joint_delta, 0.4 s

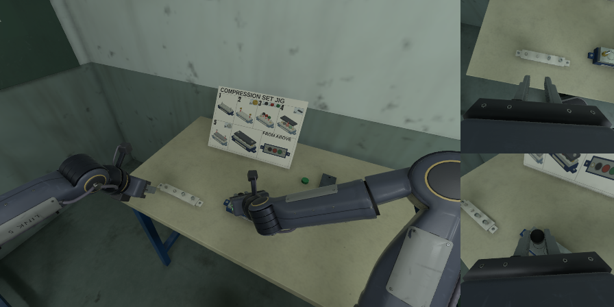R joints 10 40 48 126 58 -50 103, 480 -14 87, 73 23 -64, 31 -95 0, 27. L joints 91 35 106 118 118 -53 16, 444 284 156, 52 -17 -84, -30 -95 0, 28. Torso joints 443. Base. Camera 57 5 645, 76 4 -65, 5 -100 0

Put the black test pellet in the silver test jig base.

R504511494504480496511497 L500500500500500500500500
